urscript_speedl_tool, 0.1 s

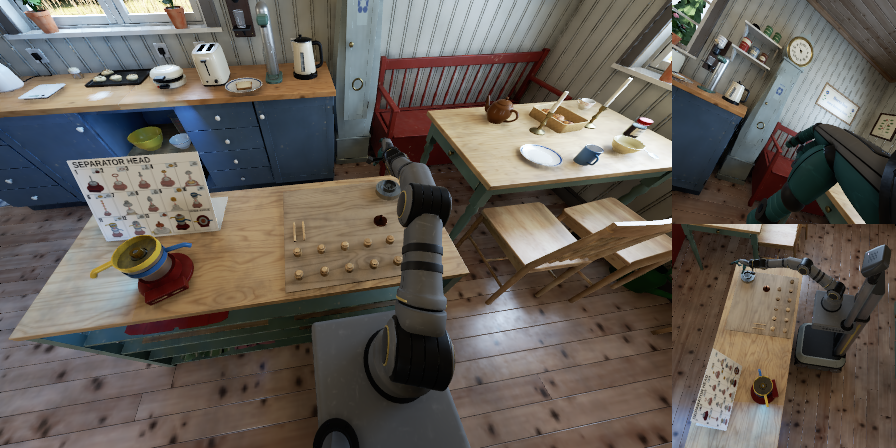R 170 536 787, -22 78 58, 25 -53 81, 61, tips 13 -11 103, 13 89 104, 5 37 63. Base. Head -8 52. Camera 725, 0 79 62, 100 0 0

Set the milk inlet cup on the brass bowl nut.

speedl(in_tool([-0.185, -0.050, 0.004, 0.50, -0.05, 0.98]), a=5)
rq_move(63)
set_thumb([0.000, 0.000, 0.000])
set_index([0.000, 0.000, 0.000])
set_middle([0.000, 0.000, 0.000])
set_base([0.000, 0.000, 0.00])
set_head([0.00, 0.00])
